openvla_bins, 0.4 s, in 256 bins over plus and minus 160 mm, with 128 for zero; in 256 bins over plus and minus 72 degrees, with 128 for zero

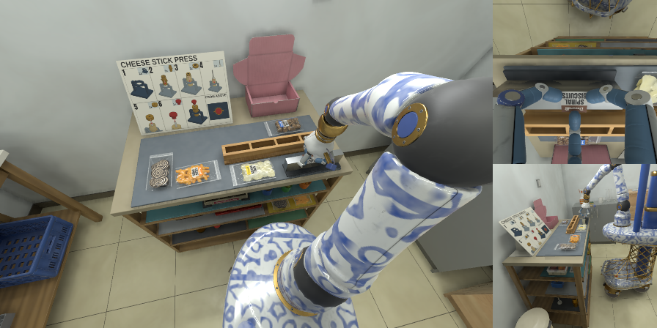R 231 -18 704, -2 45 89, -95 -29 13, 35, tips 0 -28 132, 22 13 132, -20 11 131. Base. Camera 1438, 0 -58 -82

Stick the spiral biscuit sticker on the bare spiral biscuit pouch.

76 114 106 133 128 128 63 128 128 128 129 129 129 127 128 129 128 128 128
